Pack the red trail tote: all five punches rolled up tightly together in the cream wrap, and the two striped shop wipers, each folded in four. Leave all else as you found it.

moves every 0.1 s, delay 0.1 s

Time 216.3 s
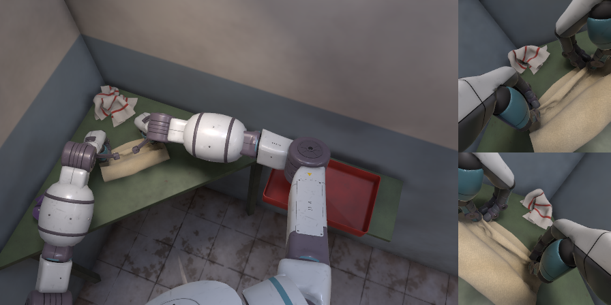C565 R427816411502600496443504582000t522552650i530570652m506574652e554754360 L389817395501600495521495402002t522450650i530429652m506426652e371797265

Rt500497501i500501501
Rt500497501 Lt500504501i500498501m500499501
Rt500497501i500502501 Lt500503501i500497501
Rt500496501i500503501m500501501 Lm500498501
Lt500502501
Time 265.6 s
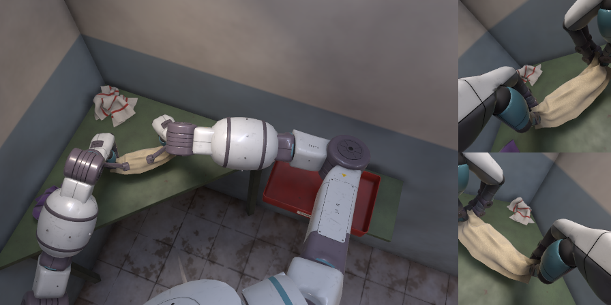C565 R450788393500600501455499589000t518545653i528565655m506554651e578744356 L406788379500600500515500401000t519457653i528436655m506440652e370796266

R533491500499507500500e525492490 L530491511500508500500
R535492500500508500500e526492489 L532493512500508499500
R535493500500508499500e526492488 L532493512500508499500
R535494500500508499500e524492488 L533494512500508500500
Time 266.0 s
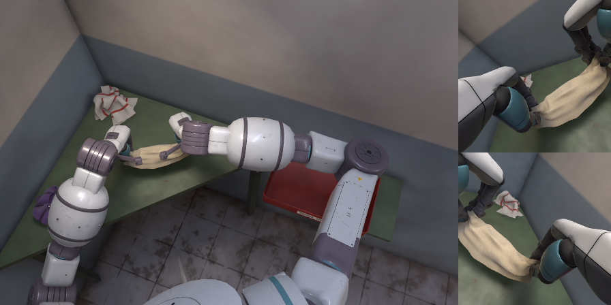C565 R463784393499600500465500594000t518545653i528565655m506554651e589741352 L418785384500600500505500400000t519457653i528436655m506440652e375794274

R535493500500508500500e525491486 L533492513500508500500
R536495500499508500500e526492485 L534494512500508500500
R536494499499508500500e526491485 L534493512501508500500e513492518
R537494498500507499500e526490483 L536495510501507499500e502486517
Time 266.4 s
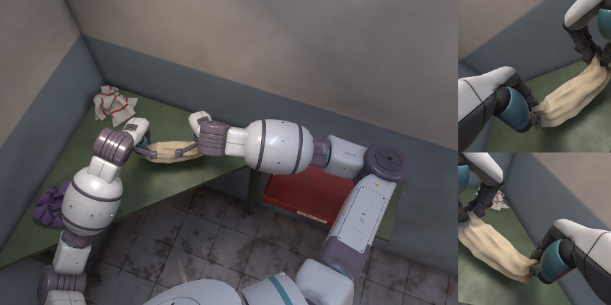C565 R479782393500600500477500597000t518545653i528565655m506554651e602737345 L434783390499600500492500400000t520457653i528436655m506440652e382791284

R538494496501507499500e528489481 L537495508501507499500e499483517
R540496495501506499500e531487477 L539495504501507500500e497480516
R542498493501506500500 L542497501501506500500e503485515
R545498491501505500500 L545498499502505499500e512493513
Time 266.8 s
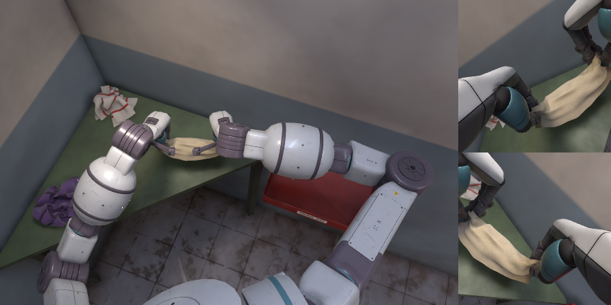C565 R493781392500600501486499599000t518545652i528565655m506554651e611734338 L448782393499600501483500401000t520457653i528436655m506440652e382785289

R546499489501505500500 L547500497502505499500e520502511
R547498489502505500500 L548498496502505499500e523503511
R547498489502505499500 L547498496502505499500
R547499488502504499500 L547499496503505499500
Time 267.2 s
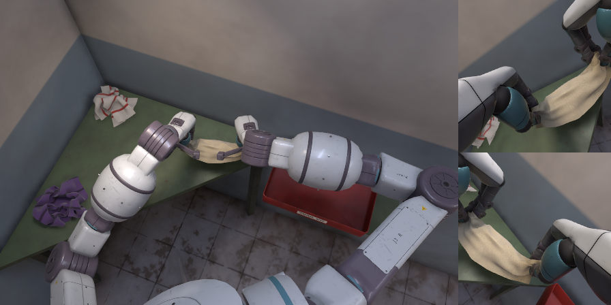C565 R515781388500600504494496600000t518545652i528565655m506554651e629724321 L470782393500600503475503403000t520457653i528436655m506440652e392784296

R547499488502504500500 L548500495503505499500
R548499488502505500500 L548499495502504499500
R547498489502505500500 L548499495502504499500
R547499489501504499500 L548499496502505500500e524496512
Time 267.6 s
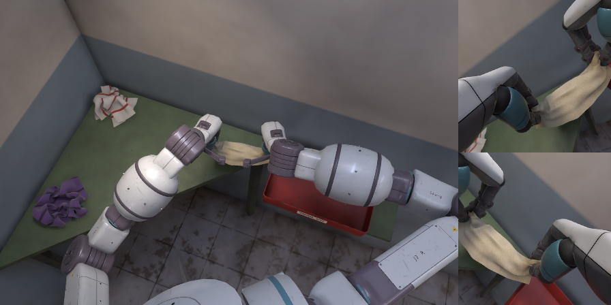C565 R532781384501600507500493600000t518545652i528565655m506554651e638716307 L487782391501600506470506405000t520457653i528436655m506440652e401785299

R546499488501504499500 L548500496502505500500e511482517
R546499488502504500500 L548498496503505499500e500467523
R546499489502505500500 L546499495503505499500e496458526
R546499488502505500500e510474455 L546500495502504498500e499455527
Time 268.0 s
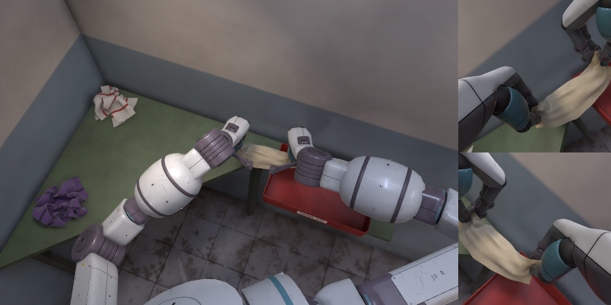C565 R552782380502600509506491599000t518545652i528565655m506554651e646704289 L508782390501600509463509407000t520457653i528436655m506441652e407778306

R546500488502504499500e508476456 L546500495502504498500e504453526
R545501488503504499500 L545500495503505498500e508457523
R542502487504504499500 L542501494503505498500e511461519
R538503485505504499500 L539503492504504497500e512466516
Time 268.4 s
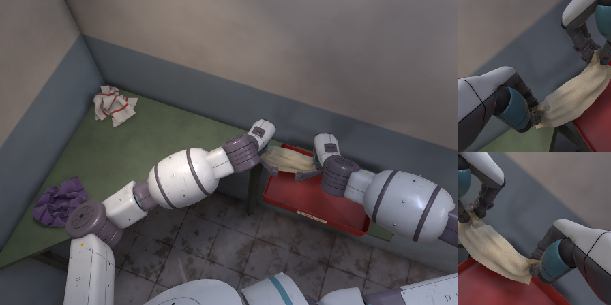C565 R571782376504599512512487598000t518545652i528564655m506554651e649693271 L527783389503599513458513410000t520457653i528436655m506441652e409759317

R535503485505504498500 L536503491505504497500e512469513
R532505484506503498500 L533505489506504497500e514485508
R529505485507503498500 L530505490507503497500t504473490e515500503
R526505485506503498500 L527506490506503497500e514510499
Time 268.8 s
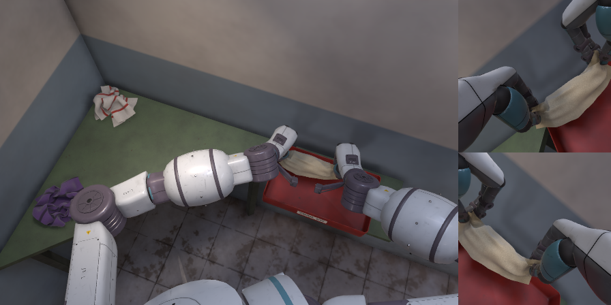C565 R586784370507598520517479596000t518545652i528564655m506554651e650687257 L543784386506598520453521414000t520457653i528436655m506441652e415748322

R522504487505503498500 L523504491505503497500e512510499
R517504490504502498500 L517503493504502497500e509507499
R511503493503501499500 L512503495504501498500
R506500496502501499500 L506500497
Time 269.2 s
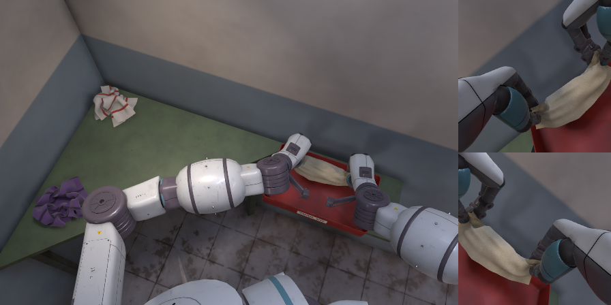C565 R596787365511596527520471594000t518545652i528564655m506554651e650686247 L554787382510596527451528417000t520456653i528436655m506441652e421752322

hold
hold
hold
hold
